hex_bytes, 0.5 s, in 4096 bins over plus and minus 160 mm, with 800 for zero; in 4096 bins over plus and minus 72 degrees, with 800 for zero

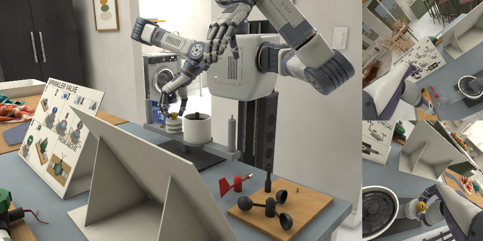R -32 275 995, 0 100 0, -98 0 -20, 27, tips 15 26 124, 24 68 125, 7 68 125, -9 40 62, -21 40 56. L 109 70 808, 0 100 0, 74 0 67, 96, tips 15 12 123, 21 -106 124, 4 -106 125, -13 -107 122, -28 -104 102. Camera 417, -1 29 96, 100 3 0

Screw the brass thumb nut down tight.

80C7F78008037FD1B5A377FD7EF80680181D80D80081A8007FB7FE8247F87FF8227FE800800800800800000800800800800800800800800800800800800800800800
